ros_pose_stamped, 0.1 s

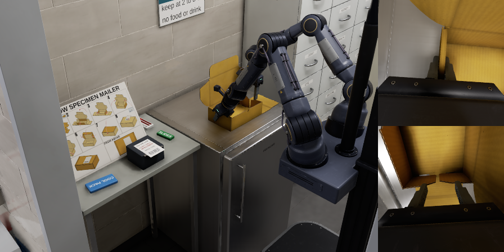R 562 -112 80, 3 1 -100, 100 -1 3, 59. L 577 115 36, 55 -2 -83, -1 -100 2, 10. Base. Camera -647 1437 1122, 62 -58 -53, -69 -72 -2
right_pose: {position: {x: 0.5615, y: -0.1124, z: 0.0798}, orientation: {x: 0.710, y: 0.704, z: 0.011, w: 0.007}}
right_gripper: {position: 0.0592}
left_pose: {position: {x: 0.5767, y: 0.1155, z: 0.0362}, orientation: {x: 0.957, y: -0.003, z: 0.289, w: 0.011}}
left_gripper: {position: 0.0097}
base: {forward: 0.0000, left: 0.0000, turn_left: 0.000}

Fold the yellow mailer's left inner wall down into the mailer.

right_pose: {position: {x: 0.5595, y: -0.1149, z: 0.0676}, orientation: {x: 0.711, y: 0.703, z: -0.001, w: 0.002}}
right_gripper: {position: 0.0603}
left_pose: {position: {x: 0.5748, y: 0.1145, z: 0.0199}, orientation: {x: 0.958, y: -0.006, z: 0.285, w: 0.002}}
left_gripper: {position: 0.0095}
base: {forward: -0.0001, left: 0.0000, turn_left: 0.000}
